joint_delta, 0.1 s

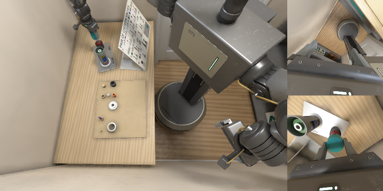R joints 105 84 -119 89 -77 2 80, 368 -648 185, 0 0 -100, 27 -96 0, 51. L joints -11 138 39 140 -59 48 160, 304 317 471, -11 0 -99, -23 -97 3, 110. Torso joints 815. Base. Camera 530 178 1045, -17 -29 -94, -79 62 -5

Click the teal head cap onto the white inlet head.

R487495495492518503497489 L496504502497502500502500 B500500500
